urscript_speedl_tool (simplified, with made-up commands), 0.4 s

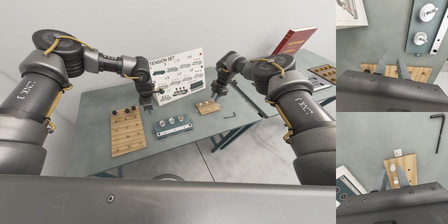R 327 584 543, 0 100 0, 30 0 -95, 29. L -110 553 412, 1 100 1, 15 1 -99, 28. Base. Camera 641, 0 81 59, 100 0 0

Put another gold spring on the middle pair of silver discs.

right: speedl(in_tool([0.000, 0.000, 0.000, 0.00, 0.00, 0.00]), a=5)
right: rq_move(188)
left: speedl(in_tool([-0.220, -0.059, 0.025, 0.00, 0.00, 0.18]), a=5)
left: rq_move(191)
set_base([0.000, 0.000, 0.000])
